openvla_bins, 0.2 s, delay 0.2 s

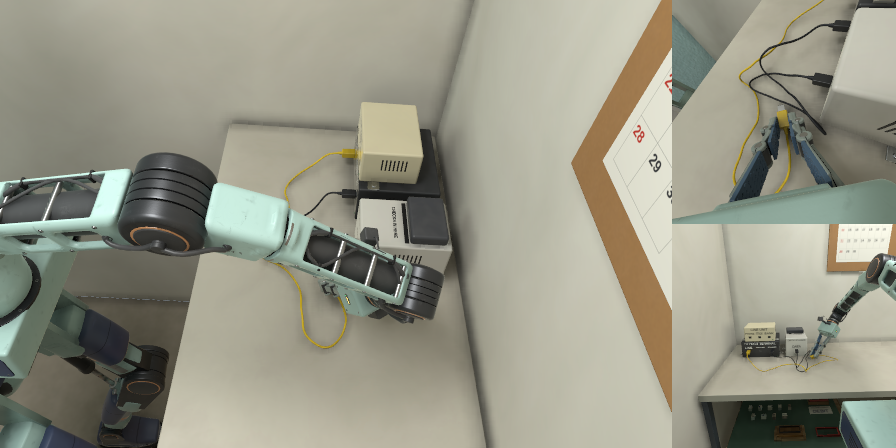R -6 109 991, -42 5 91, 83 -38 41, 17. Base. Camera 1720, 7 -65 -76

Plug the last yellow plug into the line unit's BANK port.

127 121 123 135 132 99 1 128 128 128
